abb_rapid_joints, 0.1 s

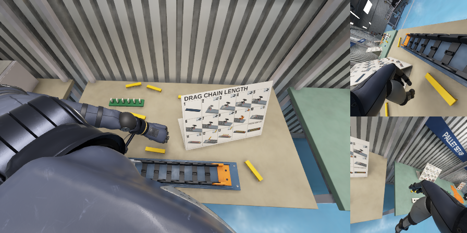R joints 88 98 -78 120 -99 65 -155, 439 -440 423, 0 0 -100, 100 0 0, 96, tips 15 -12 123, 21 106 124, 4 106 125, -13 107 122, -28 104 102. L joints -11 70 -44 120 42 -19 -34, 303 245 80, 32 7 -95, -23 97 -1, 3, tips 16 -32 123, 16 -57 123, 7 -43 73, -10 -40 65, -21 -39 59. Torso joints 923. Base. Camera 105 37 759, 43 28 -86, 55 -84 0
T_ROB_R: MoveAbsJ [88.3,97.6,-78.2,119.8,-99.4,64.6,-155.2], vmax, fine, tool0;
T_ROB_R: g_MoveTo 96.0;
T_ROB_R: Set_thumb [15.0,-12.1,123.1];
T_ROB_R: Set_index [21.1,105.7,124.2];
T_ROB_R: Set_middle [4.0,106.3,125.3];
T_ROB_R: Set_ring [-12.5,106.7,121.6];
T_ROB_R: Set_little [-28.2,104.4,102.2];
T_ROB_L: MoveAbsJ [-10.6,70.3,-44.2,120.1,42.0,-18.5,-34.2], vmax, fine, tool0;
T_ROB_L: g_MoveTo 3.2;
T_ROB_L: Set_thumb [15.5,-31.6,122.9];
T_ROB_L: Set_index [16.3,-56.5,123.3];
T_ROB_L: Set_middle [6.5,-43.1,73.1];
T_ROB_L: Set_ring [-9.8,-40.2,64.8];
T_ROB_L: Set_little [-21.2,-39.1,58.6];
Set_torso [923.3];
Set_base [0.0,0.0,0.0];

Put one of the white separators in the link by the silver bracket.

T_ROB_R: MoveAbsJ [88.3,97.5,-78.1,119.8,-99.6,64.7,-155.1], vmax, fine, tool0;
T_ROB_R: Set_thumb [14.9,-12.0,123.1];
T_ROB_L: MoveAbsJ [-7.2,76.1,-46.8,114.9,48.7,-10.5,-34.8], vmax, fine, tool0;
T_ROB_L: g_MoveTo 0.0;
T_ROB_L: Set_thumb [16.4,-44.1,119.6];
T_ROB_L: Set_index [17.6,-47.2,120.2];
T_ROB_L: Set_middle [6.5,-43.1,71.3];
T_ROB_L: Set_ring [-9.8,-40.2,63.1];
T_ROB_L: Set_little [-21.2,-39.5,57.3];
